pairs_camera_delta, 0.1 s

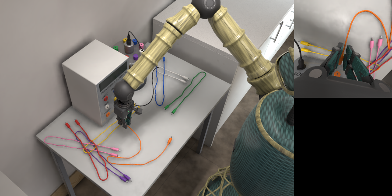R -108 113 1475, -5 62 78, -62 60 -52, 12. Base. Camera 1283, 2 -65 -76

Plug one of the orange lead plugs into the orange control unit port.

position x=-19 y=-8 z=+12 rotation rx=+0.0 ry=-0.5 rz=-0.2 grip=-12 | base forward=+0 left=+0 turn_left=+0.0
